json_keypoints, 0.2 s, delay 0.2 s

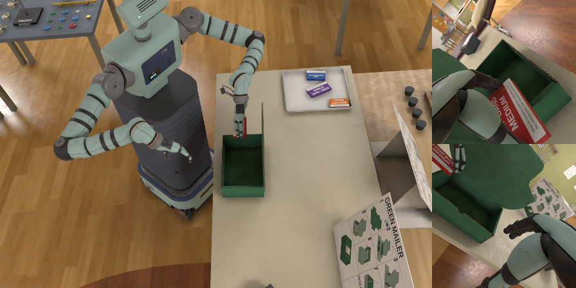R 440 -262 224, 6 3 -100, 88 47 7, 81, tips 13 -10 103, 18 89 104, 3 90 105. L 485 49 130, 0 0 -100, -63 78 0, 81, tips 12 15 101, 18 -92 103, 4 -91 105. Base. Camera 1245 -748 1519, -45 39 -80, 75 65 -11
{"right": {"points": [432.9, -265.9, 343.3, 396.0, -285.8, 220.1, 484.4, -238.3, 227.0], "thumb": [13.2, -10.3, 103.2], "index": [18.1, 88.8, 104.4], "middle": [3.4, 90.1, 105.0]}, "left": {"points": [485.4, 49.5, 249.8, 453.6, 88.4, 129.7, 516.8, 10.1, 129.8], "thumb": [12.0, 15.4, 100.9], "index": [18.4, -92.3, 103.0], "middle": [4.2, -91.4, 105.1]}, "base": [0.0, 0.0, 0.000]}

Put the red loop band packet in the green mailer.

{"right": {"points": [432.8, -266.2, 343.2, 396.0, -285.9, 220.0, 484.3, -238.4, 227.0], "thumb": [13.2, -10.4, 103.2], "index": [18.2, 88.8, 104.6], "middle": [3.7, 91.0, 105.3]}, "left": {"points": [546.9, -21.3, 238.7, 516.2, 16.4, 118.2, 578.9, -61.1, 119.2], "thumb": [11.0, -2.4, 105.1], "index": [17.7, -76.5, 107.2], "middle": [4.5, -80.8, 106.7]}, "base": [0.0, 0.2, 0.000]}
